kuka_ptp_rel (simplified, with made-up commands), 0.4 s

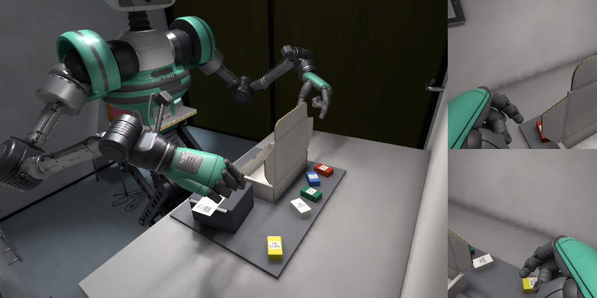R joints 22 55 -13 110 78 -58 23, 505 -211 1013, -2 55 -84, 98 17 9, 27, tips 15 18 124, 15 76 126, 6 43 75, -10 40 66, -21 39 60. L joints 20 35 0 111 63 -75 19, 508 203 1017, 0 -54 -84, -98 15 -10, 41, tips 15 -9 125, 15 -85 125, 6 -43 74, -10 -40 66, -22 -39 59. Torso joints 305. Base. Camera 794 -521 1321, -60 65 -47, 77 63 -11

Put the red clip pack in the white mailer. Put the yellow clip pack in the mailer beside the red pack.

R: PTP_REL {A1 18.90, A2 -14.00, A3 -9.93, A4 -30.25, A5 5.42, A6 -8.92, A7 -24.39}
R: GRIP(26.9)
L: PTP_REL {A1 15.08, A2 -7.20, A3 -11.27, A4 -23.61, A5 2.32, A6 1.05, A7 -13.98}
L: GRIP(41.1)
